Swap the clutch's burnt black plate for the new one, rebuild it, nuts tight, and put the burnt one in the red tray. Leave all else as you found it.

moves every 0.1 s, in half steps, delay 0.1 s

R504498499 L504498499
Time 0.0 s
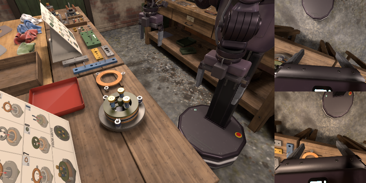C541 R514591446500600500568500427110e535510516 L559593349500600500568500427110e632516336

hold
R502498502
R499498504498498500500 L502500502
R497496507498496500500
R498496511498496500500
R498498511498496498500e506500509
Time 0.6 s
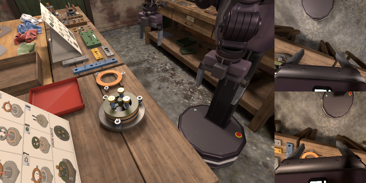C541 R513590447500600498570499428110e536512518 L559593349500600500568500427110e632516336

R496498513496494499500e510498510
R495496515496492499500e509504515 L504498499
R495496515494490499500e507510517
R495498515494488499500e508510519
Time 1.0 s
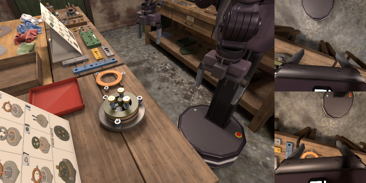C541 R512590450502600494574495433110e538513522 L559593349500600500568500427110e632516336

R495500515494486499500e508512519
R495502515491486498500e508516521
R495502515489484498500e509520523
R499504515489480498500e506524521
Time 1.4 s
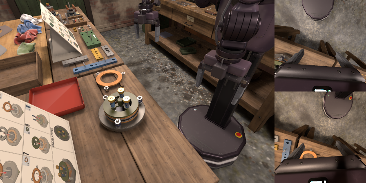C541 R510591453505599488581489443110e540518528 L559593349500600500568500427110e632516336

R500506512489478498500e504526520
R502508508487478498500e504528520
R505510503485474499500e504532520
R506512499484470501500e501536516
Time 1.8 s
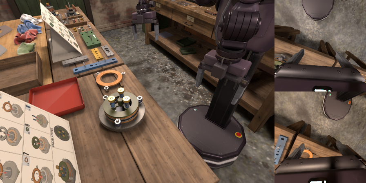C541 R510593455509597479590483460110e542525533 L559593349500600500568500427110e632516336

R509512494484468501500e496540513
R510514490484466501500e494540511
R513514485482464502500e491544506
R516514480480462502500e488548500
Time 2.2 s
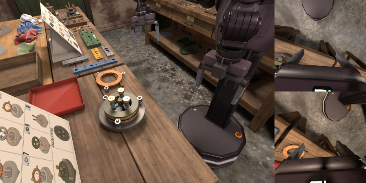C541 R511596452515594469597480488110e542533536 L559593349500600500568500427110e632516336

R517514474480458504500e483546495
R518512470481454506500e478544492
R520510466481454508500e475542485
R521510461480452510500e472540481
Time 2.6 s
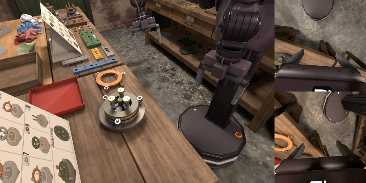C541 R514599445524589462596485525110e538542535 L559593349500600500568500427110e632516336

R523508461480450510500e471534477
R523504461480448512500
R523504461480446514500
R521502461483446516500e469516465 Le496504501
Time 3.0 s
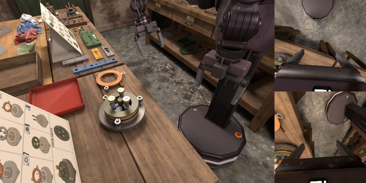C541 R518601438531586460582497558110e532548529 L559593349500600500568500427110e632516336

R521500463483446518500e469506465
R521496461482440522500e467498460 Le495500503
R518498466486444521500e469494459
R513496475488448521500e474486462 Le496500503
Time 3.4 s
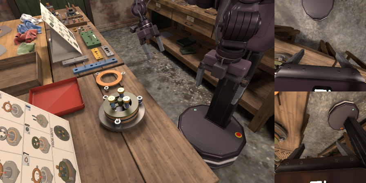C541 R522601429536586464545518588110e526548522 L559593349500600500568500427110e632516336

R510496480490448522500e478478462
R505494485492450522500e478474463
R502494487494452522500e481468467
R498492492494452522500e486468468
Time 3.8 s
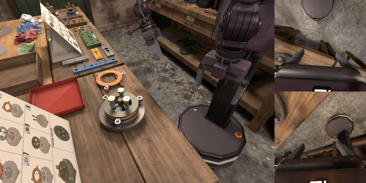C541 R523601425535589471509527596110e522543515 L559593349500600500568500427110e632516336

R493490497496454521500e488466472
R488490502498458521500e493460473
R485490505500460520500e497454474
R483488507500462520500e500458478
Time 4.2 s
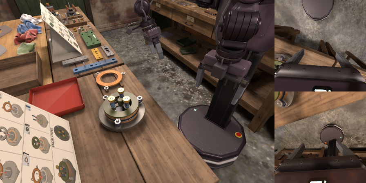C541 R520599425527594481467527590110e521534510 L559593349500600500568500427110e632516336

R480484512502466520500e502458481
R478484514504468520500e505458483
R477484517504470518500e507458484
R475482519505474515500e510460488
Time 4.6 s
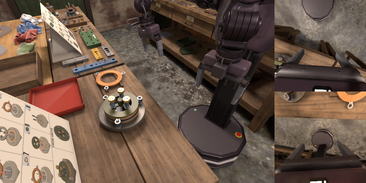C541 R514596428517598489442519579110e522525507 L559593349500600500568500427110e632516337

R475482519505476515500e510462490
R477482519505480513500e511466492
R479480518504482511500e511468492
R482482520506484511500e511472492
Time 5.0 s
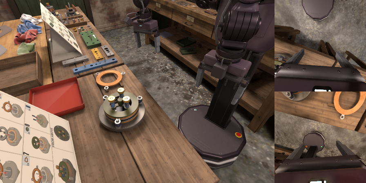C541 R509592432510599494429511570110e525518507 L559593349500600500568500427110e632516336

R484484520506486511500e511474494
R485484515504488509500e511476494
R488484513504490507500e509480494
R490488512503492505500e507484495
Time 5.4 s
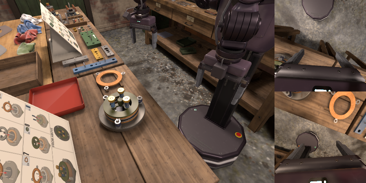C541 R505589436503600498422503562110e528513507 L559593349500600500568500427110e632516337

R494490509503494504500
R497492507
R499494504500498502500
hold
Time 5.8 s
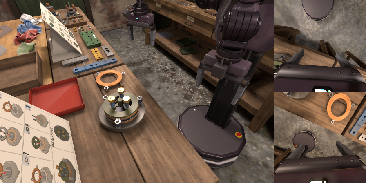C541 R503587438501600500420501559110e529512507 L559593349500600500568500427110e632516337

hold
hold
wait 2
R506498501
hold
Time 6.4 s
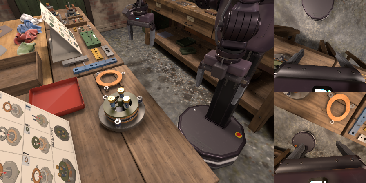C541 R503587438500600500419500559110e529512507 L559593349500600500568500427110e632516337

hold
R504496499
hold
hold
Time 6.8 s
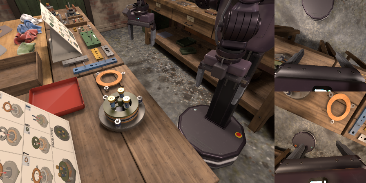C541 R503587438500600500419500559110e529512507 L559593349500600500568500427110e632516337

B504500498
B510500493
B518501488
B525501485
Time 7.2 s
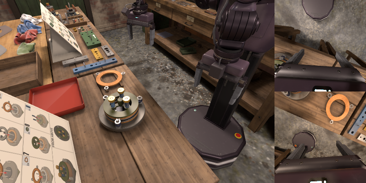C541 R501587438500600500420500561110e527512506 L555593348500600500567500425110e626516334

B531500481
B536500477
B541501474
B544500472
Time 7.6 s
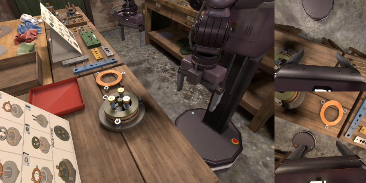C541 R486587436500600500426500567110e519512503 L533593342500600500560500420110e607516324

B546500471
B548500470
B548500470
B547500470
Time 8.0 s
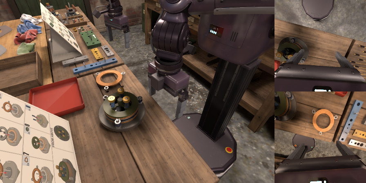C541 R469587436500600500432500573110e509512500 L507593338500600500553500415110e580516313

B545501472
B541501474
B537500476
B532500480
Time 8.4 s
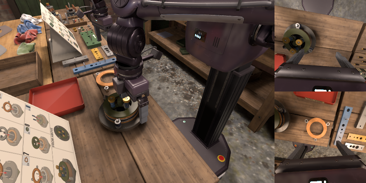C541 R457587437500600500438500578110e500512498 L488593337500600500546500411110e555516306

B526501484
B519501488
B512500492
hold
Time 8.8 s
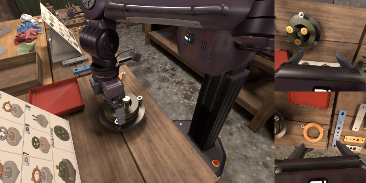C541 R450587438500600500441500581110e496512497 L477593336501600500543500410110e543516303

hold
hold
hold
hold
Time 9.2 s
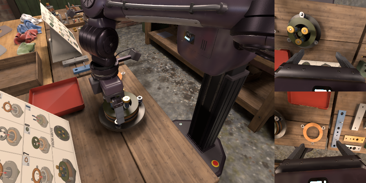C541 R451587439500600500441500581110e496512497 L478593337500600500543500410110e543516303

L500500502500520500460e500484512
L505498507500542500460e506466519
L511494512500564500460e506468519
L511494516500582500460e503478516
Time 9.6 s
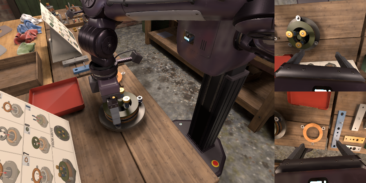C541 R450587439500600500441500581110e496512497 L478592339501600500506500400086e544510306

L509496516500592500460e501482516
L509496516500596500466e501482516
L509496516500598500500e503482516
L510496518502598500500e504480518
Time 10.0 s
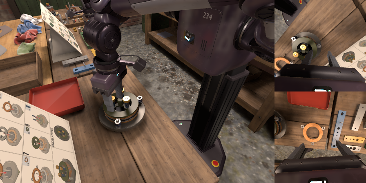C541 R450587439500600500441500581110e496512497 L479592343500600500436500423045e545506309

L510496518502596500500e504480520
L510496518500598500500e504480520
L512496518500598500500e504478522
L509494516500598502500
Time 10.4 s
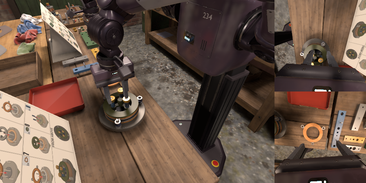C541 R450587439500600500441500581110e496512497 L481591347501600500402501479045e547501313

L509496516500598502500
R504498499 L509496516500596500500
L510496518500596500500e506478529
L510496518500598500500e508476531
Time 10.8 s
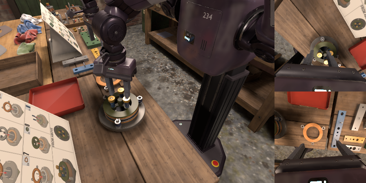C541 R450587439500600500441500581110e496512497 L482590351500600500419500559045e549496318

L510494518500598500500e505478527
L510496518500598500500e505480527
L509496516502598500500e508482529
L511496516502596500500e507486525
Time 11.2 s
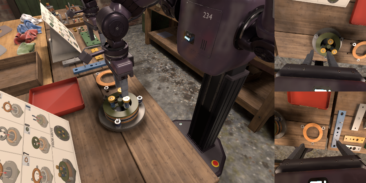C541 R451587439500600500441500581110e496512497 L484590355500600500474500596045e551491325

L509496516500596500500e501492514
L509496516500592502500
L509504513502574500500
L508514509500554500500e491504508
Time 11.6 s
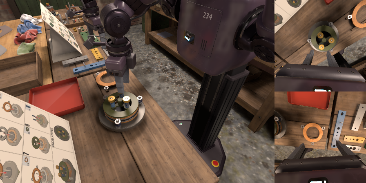C541 R451587439500600500441500581110e496512497 L485590359500600500544500590045e552488328

L505524505500534500500
L503530504502516500500
L502520502
hold
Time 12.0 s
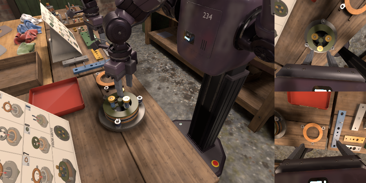C541 R450587439500600500441500581110e496512497 L486595360501600500554499584045e550490328

hold
hold
hold
hold
L504498497
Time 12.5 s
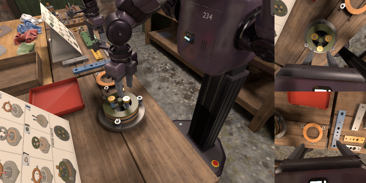C541 R450587439500600500441500581110e496512497 L486595360501600500554499584045e550490328

L505498497
hold
hold
hold
L502498500500516500493
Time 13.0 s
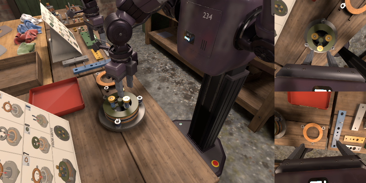C541 R451587439500600500441500581110e496512497 L486595359500600500554499584045e550490327

L500500500500534500500e495502503
L500502500500542502500e491508498
L502508500500542502500
L502518500500528500500
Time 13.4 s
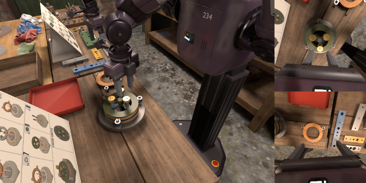C541 R451587439500600500441500581110e496512497 L486596360500600500576500565038e550491327

L502528500500512500500
L502532500500504500500
L504534499
L504532499
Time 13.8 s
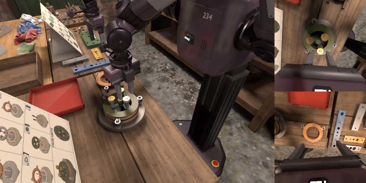C541 R450587439500600500441500581110e496512497 L485603360500600500580500560038e546493328

L504526499500500502463e480520492
L502514500e486516491
hold
hold
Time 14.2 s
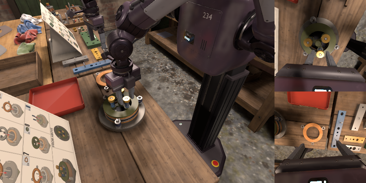C541 R450587439500600500441500581110e496512497 L485607360500600500580500560038e544496326

L504498499
hold
hold
hold
L504498497500454500500
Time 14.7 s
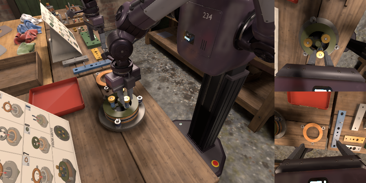C541 R450587439500600500441500581110e496512497 L485607360500600500580500560025e544496326

L504498497500408500500
L504498499500394500500
L504498499500392500500e486524480
L504498499500392500500
